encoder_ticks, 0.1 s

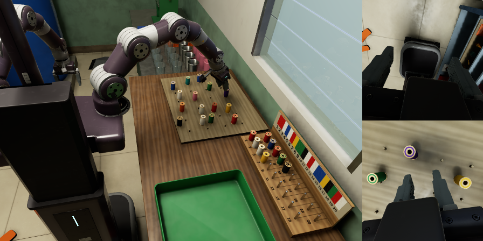R joints 68 43 25 66 0 20 -1, 277 -729 119, 16 -39 -91, -92 -39 1, 34. L joints -17 55 9 81 0 36 17, 514 51 55, 0 0 -100, 0 -100 0, 94. Torso joints 773. Base. Camera -704 -254 862, 70 -19 -68, -22 -97 5
2824,2542,2334,2800,2050,2277,2035,34,1857,2673,2147,2965,2048,2455,2239,94,773,0,0,2048

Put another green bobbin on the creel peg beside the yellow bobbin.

2770,2588,2316,2757,2064,2297,2028,34,1857,2673,2146,2965,2048,2456,2239,94,772,0,0,2048
